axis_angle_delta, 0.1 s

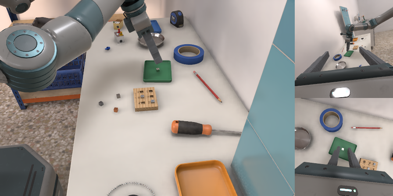R 769 71 65, 36 3 -93, 7 -100 0, 32. L 599 418 262, 45 -88 -14, -89 -43 -18, 128. Camera 660 -626 473, 8 76 -64, 99 -12 -2

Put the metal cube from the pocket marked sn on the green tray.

right position: -2.7 -1.3 4.4; rotation: -0.35 -0.94 0.01 1.1
left position: 0.0 0.0 0.0; rotation: 0.84 -0.47 0.27 0.1
